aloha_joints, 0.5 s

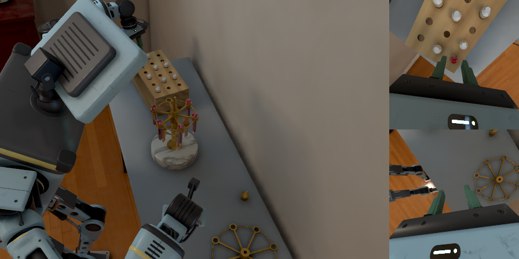R joints 109 52 -74 111 102 -79 -31, 478 -169 220, 1 43 -90, 100 -3 -1, 46. L joints -39 59 78 93 92 -93 -67, 226 689 151, 20 -16 -97, -64 -77 -1, 36. Torso joints 403. Base. Camera 481 -730 1220, 1 67 -74, 100 3 5
[-0.687, 1.023, 1.366, 1.617, 1.604, -1.624, -1.164, 0.33, 1.903, 0.911, -1.292, 1.931, 1.781, -1.381, -0.535, 0.42, 0.403, 0.000, 0.000, 0.000]

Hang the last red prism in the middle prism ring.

[-0.670, 1.009, 1.284, 1.610, 1.589, -1.558, -1.184, 0.33, 1.903, 0.911, -1.292, 1.931, 1.781, -1.381, -0.535, 0.42, 0.403, 0.000, 0.000, 0.000]
